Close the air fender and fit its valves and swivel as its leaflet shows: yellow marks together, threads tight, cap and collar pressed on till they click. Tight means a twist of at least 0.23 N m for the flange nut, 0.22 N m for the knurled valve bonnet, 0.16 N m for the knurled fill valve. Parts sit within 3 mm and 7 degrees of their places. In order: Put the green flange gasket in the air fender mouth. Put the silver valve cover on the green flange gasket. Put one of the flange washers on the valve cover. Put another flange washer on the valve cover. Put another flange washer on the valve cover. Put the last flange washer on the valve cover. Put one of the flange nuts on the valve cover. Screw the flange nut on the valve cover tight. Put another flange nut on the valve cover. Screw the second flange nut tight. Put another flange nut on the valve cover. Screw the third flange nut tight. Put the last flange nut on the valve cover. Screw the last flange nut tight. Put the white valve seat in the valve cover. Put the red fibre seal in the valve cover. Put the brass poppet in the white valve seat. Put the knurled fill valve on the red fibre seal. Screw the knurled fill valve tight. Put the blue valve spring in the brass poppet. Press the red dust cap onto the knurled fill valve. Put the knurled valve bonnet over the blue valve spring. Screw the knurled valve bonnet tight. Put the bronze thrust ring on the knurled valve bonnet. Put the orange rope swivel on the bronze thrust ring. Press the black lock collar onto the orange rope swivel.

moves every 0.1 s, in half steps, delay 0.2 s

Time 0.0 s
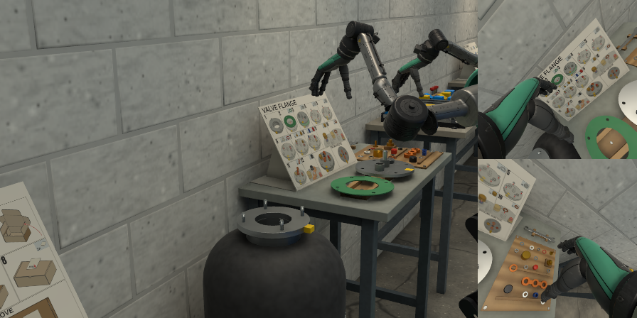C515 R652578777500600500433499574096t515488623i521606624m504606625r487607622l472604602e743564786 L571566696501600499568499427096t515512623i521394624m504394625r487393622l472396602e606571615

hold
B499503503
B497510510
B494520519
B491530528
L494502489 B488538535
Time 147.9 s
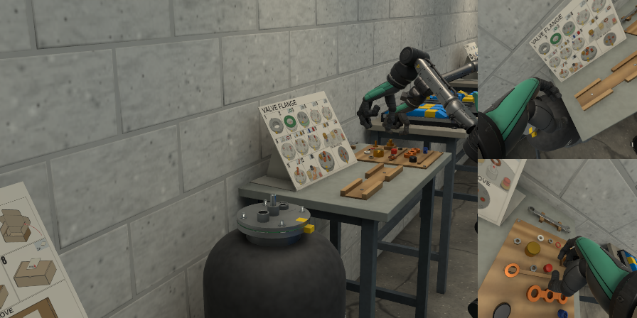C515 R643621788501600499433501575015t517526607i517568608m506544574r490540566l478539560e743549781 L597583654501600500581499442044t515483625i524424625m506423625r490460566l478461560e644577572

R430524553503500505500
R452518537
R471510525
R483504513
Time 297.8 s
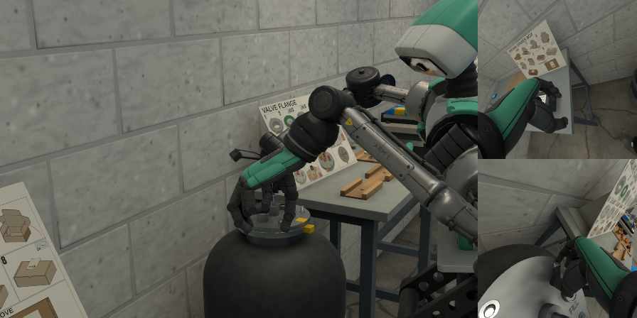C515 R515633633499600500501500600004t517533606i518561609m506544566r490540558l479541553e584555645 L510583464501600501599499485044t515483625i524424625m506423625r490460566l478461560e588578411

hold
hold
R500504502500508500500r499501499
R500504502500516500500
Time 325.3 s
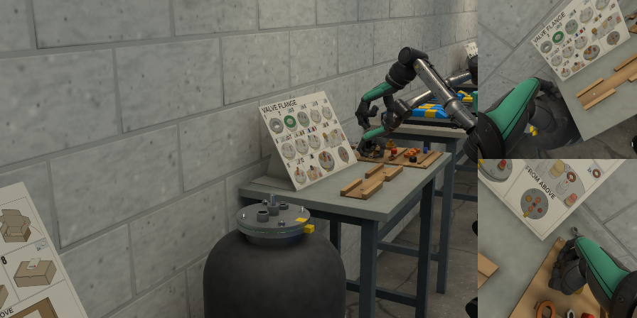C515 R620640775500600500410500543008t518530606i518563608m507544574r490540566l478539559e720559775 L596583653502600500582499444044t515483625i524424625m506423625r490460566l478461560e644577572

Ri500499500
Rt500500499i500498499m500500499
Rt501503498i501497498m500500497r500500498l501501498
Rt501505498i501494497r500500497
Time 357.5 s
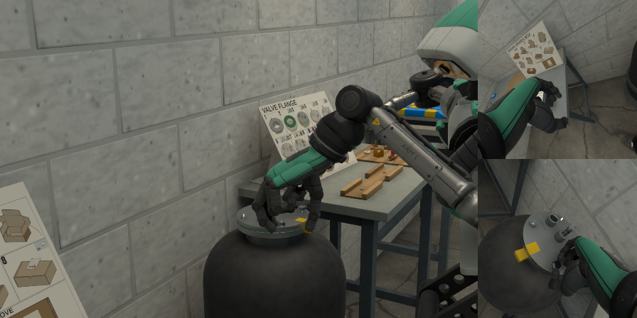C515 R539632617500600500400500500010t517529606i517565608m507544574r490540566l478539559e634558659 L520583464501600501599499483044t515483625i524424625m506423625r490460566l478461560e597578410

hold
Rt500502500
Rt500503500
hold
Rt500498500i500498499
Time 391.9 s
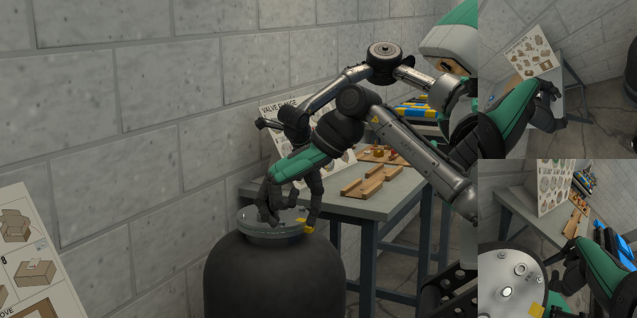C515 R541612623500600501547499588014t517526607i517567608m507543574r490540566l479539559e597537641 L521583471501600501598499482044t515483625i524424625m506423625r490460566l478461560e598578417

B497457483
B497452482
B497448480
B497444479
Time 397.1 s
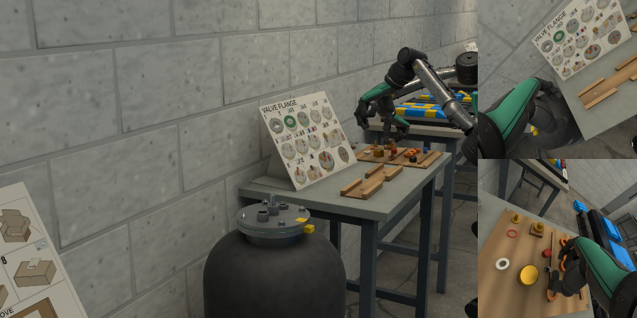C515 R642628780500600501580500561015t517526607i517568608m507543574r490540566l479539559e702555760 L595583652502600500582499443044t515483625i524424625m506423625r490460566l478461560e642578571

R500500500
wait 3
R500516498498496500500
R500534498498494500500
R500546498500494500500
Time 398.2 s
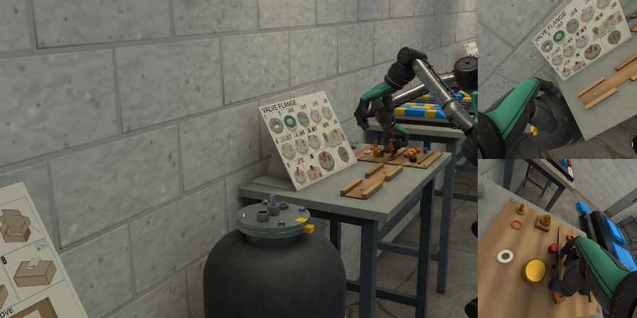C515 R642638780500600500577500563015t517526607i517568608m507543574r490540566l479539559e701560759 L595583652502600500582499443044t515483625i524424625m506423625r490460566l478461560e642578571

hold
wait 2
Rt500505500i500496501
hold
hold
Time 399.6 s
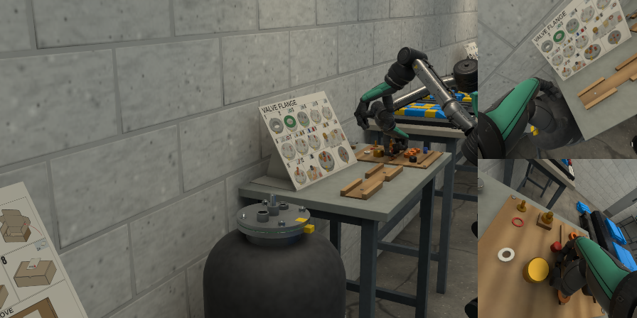C515 R641640780500600501577499563005t517532607i518561609m507543574r490540566l479539559e700562758 L595583652502600500582499443044t515483625i524424625m506423625r490460566l478461560e642578571

Rt501506497i501494497
Rm500500497r500500497l501500497
Rt500506497i501494498m500500497r500500497l500500498
R500498500m500500497l500500498
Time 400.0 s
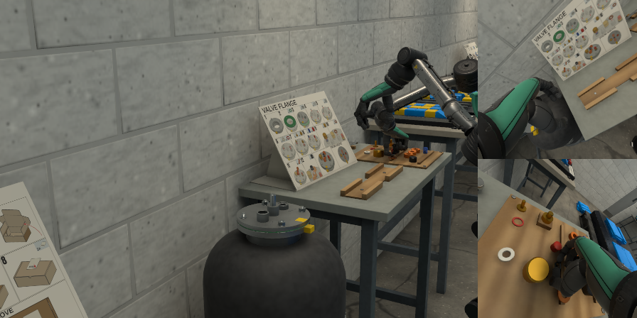C515 R641640780500600501577500563005t518532606i518560607m507544572r490540564l479540557e700562758 L595583652502600500582499443044t515483625i524424625m506423625r490460566l478461560e642578571

R498490502m500500497r500500497l500500498
R498474502i501495498m500500497l501501498
R498456502t500503498i500496498m500500497r500501497l501501498
R509438498500488500500t500502499i500497499l500501498
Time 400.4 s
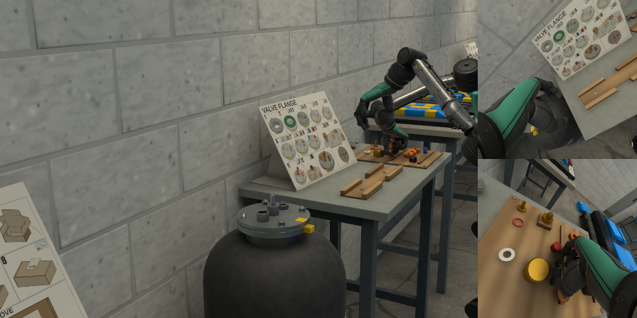C515 R641639780500600500577500564004t517532606i518560608m507544568r490540560l479540555e700562758 L595583652502600500582499443044t515483625i524424625m506423625r490460566l478461560e642578571

R528426491498466500500m500501499
R550426485498442500500r500501500
R567438483500424500500t501503498i501496498e599408554 Le500502500
R574452478500414500500t501504498i501495497m500500499r500501499e611418549
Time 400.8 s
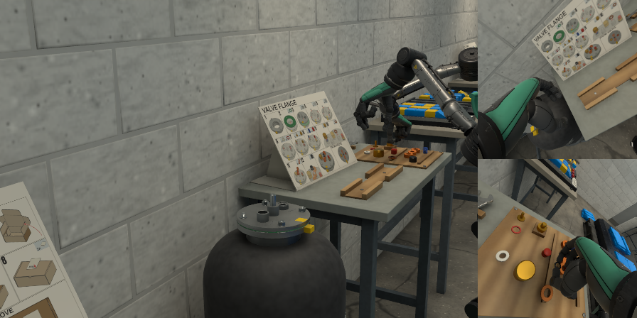C515 R644626779500600500566500575005t517533606i518560608m507544566r490541558l478541553e705552763 L595583652502600500582499443044t515483625i524424625m506423625r490460566l478461560e642578571

R574458476498414500500l500501499
R564464478498426498500t500505497i501494497m500500498r500501498
R548472483498444498500t500506497
R529484487500464500500l500500499
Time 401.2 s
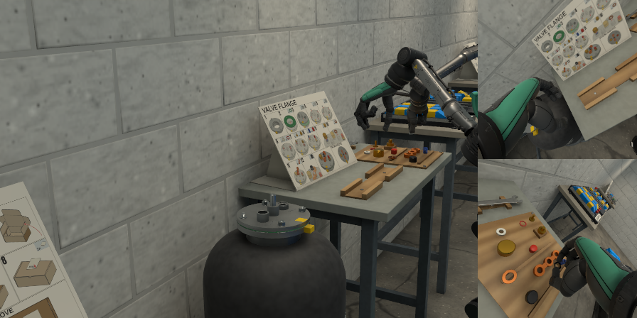C515 R659616775499600500513500599005t518532606i518560608m507544565r490542558l478541552e728536773 L595583652502600500582499443044t515483625i524424625m506423625r490460566l478461560e642578571

R513492494500484500500
R502498498t500505497m500501499
Rt500503498i501496498
Rt500502499i501497499m500500501r500500501l501500501
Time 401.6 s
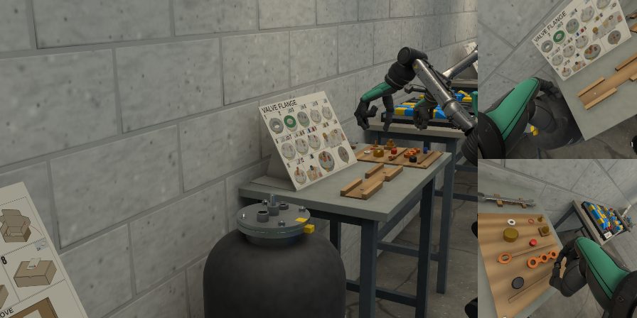C515 R664613772499600500490500600005t518532606i518560608m507545563r490543556l478542551e740532776 L595583652502600500582499443044t515483625i524424625m506423625r490460566l478461560e642578571

Rm500499503r500499502l501499502 B500501500
B500504502
Rm500499502l500499502 B500509504
B500515506
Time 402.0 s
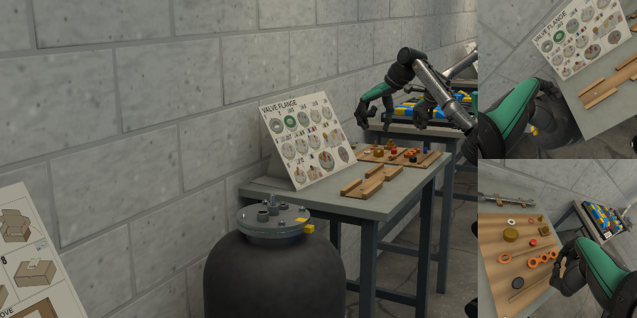C515 R664613772500600500491500600005t518532606i519560608m507545565r490542558l479541552e740532776 L595583652501600500582499443044t515483625i524424625m506423625r490460566l478461560e642578570

B500521507
B500526509
B500530511
B500534513
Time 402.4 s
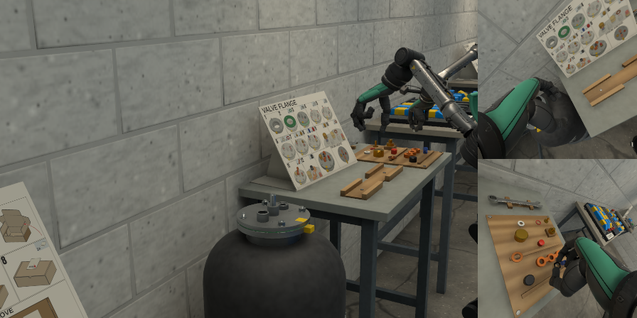C515 R657613766499600500489500599004t518532607i519560608m507544566r490542559l478540554e735532772 L590583645501600500583499445044t515483625i524424625m506423625r490460566l478461560e640578565

B500539515
B500544516
B500548517
B499551519
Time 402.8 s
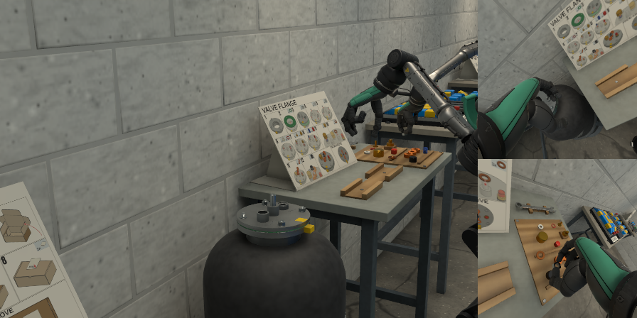C515 R643613753499600500485500599004t518532607i519560608m507544566r490542559l478540554e721532762 L581583629501600500586499448044t515483625i524424625m506423625r490460566l478461560e634578552

B499553520
B499556521
B500559522
B500561523
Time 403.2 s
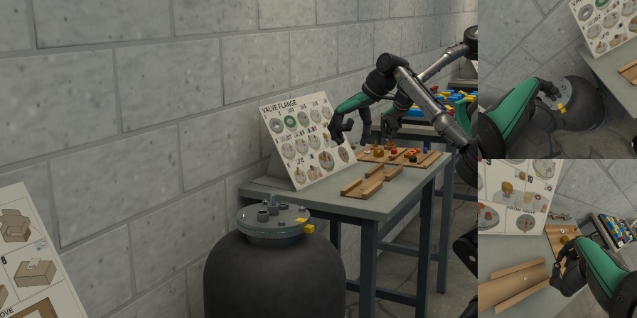C515 R624613733500600500480500598004t518532607i519560608m507544566r490542559l478540554e702532747 L568583605502600500588499453044t515483625i524424625m506423625r490460566l478461560e626578532

B499562523
B499563523
B499564524
B499564524
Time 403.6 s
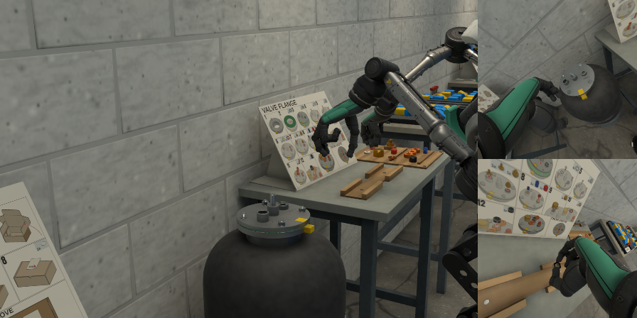C515 R602613707500600500474500596004t518532607i519560608m507544566r490542559l478540554e679532727 L555583576502600500591499459044t515483625i524424625m506423625r490460566l478461560e617578508

B499564524
B500563523
B499561523
B499559522
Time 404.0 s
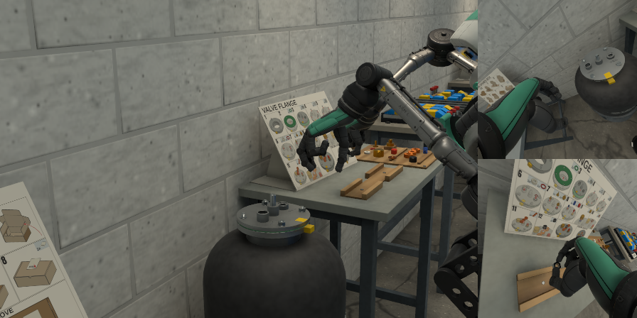C515 R581613679500600500467500594004t518532607i519560608m507544566r490542559l478540554e657532704 L543583545501600500594499465044t515483625i524424625m506423625r490460566l478461560e610578481

B499558521
B500556520
B500552520
B500548519
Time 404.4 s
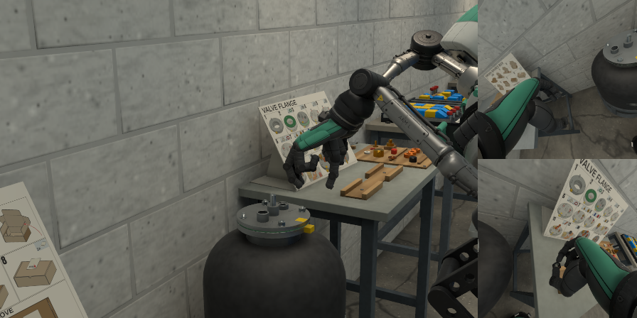C515 R564613652500600500461500592004t518532607i519560608m507544566r490542559l478540554e637532681 L535583516501600501596499471044t515483625i524424625m506423625r490460566l478461560e605578456

B499545517
B500542515
B500537513
B500532512
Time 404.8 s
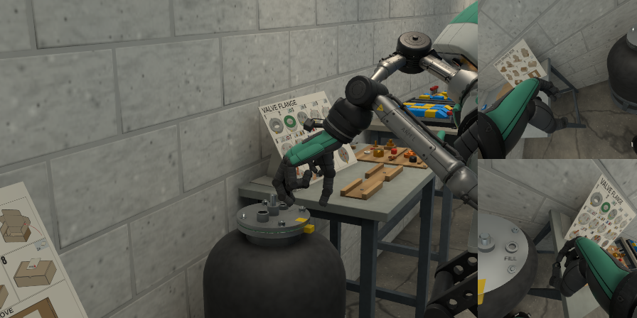C515 R551613629500600500456500590004t518532607i519560608m507544566r490542559l478540554e622532662 L529583492502600501597499476044t515483625i524424625m506423625r490460566l478461560e602578435

B500527510
B500523509
B500518507
B500512505
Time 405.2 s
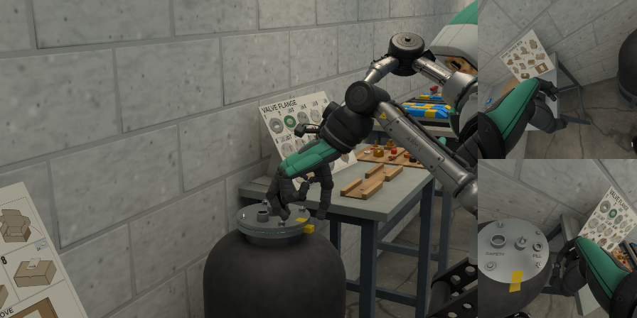C515 R543613614500600500453500589004t518532607i519560608m507544566r490542559l478540554e613532648 L526583476501600501598499479044t515483625i524424625m506423625r490460566l478461560e601578421

B500507502
B502504501
B509506503
B518511507
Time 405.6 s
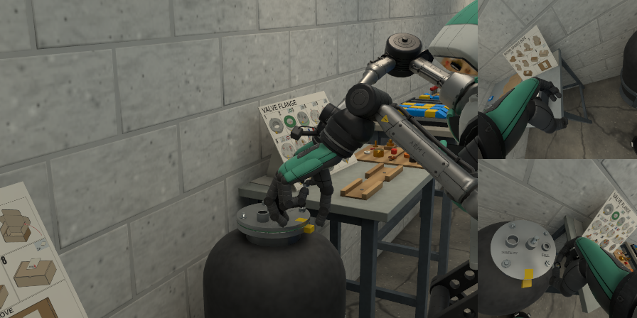C515 R541613609500600500452500588004t518532607i519560608m507544566r490542559l478540554e609532642 L525583470501600501598499481044t515483625i524424625m506423625r490460566l478461560e601578415

B527517509
B533520511
B535522512
B533520512
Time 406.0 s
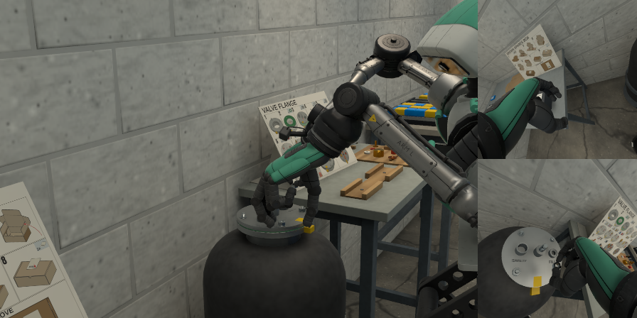C515 R530612605499600500451500587004t518532607i519560608m507544566r490542559l478540554e600532640 L517583467501600501598499483044t515483625i524424625m506423625r490460566l478461560e595578413

B527516510
B518511507
hold
hold
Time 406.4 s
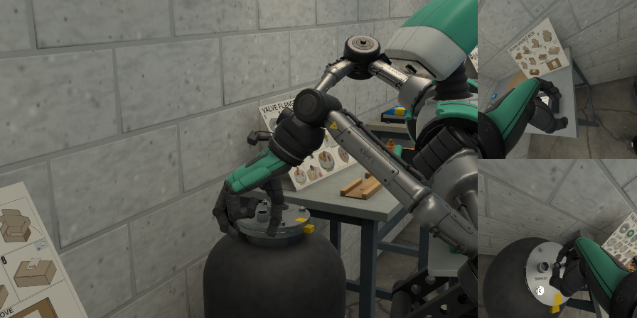C515 R512613599500600500448500585004t518532607i519560608m507544566r490542559l478540554e581532636 L503584460502600501599498486044t515483625i524424625m506423625r490460566l478461560e584578409

hold
hold
hold
hold
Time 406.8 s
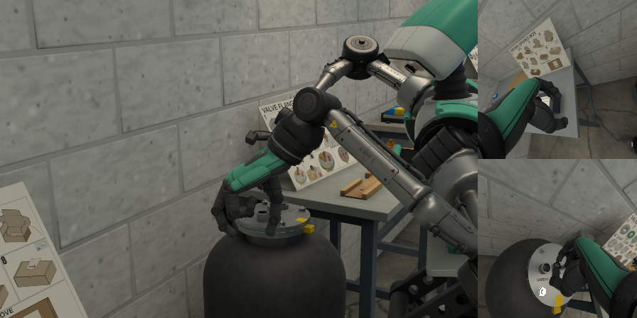C515 R512612598499600500448500585004t518532607i519560608m507544566r490542559l478540554e578532635 L504583459501600501599499486044t515483625i524424625m506423625r490460566l478461560e582578408

hold
hold
hold
hold
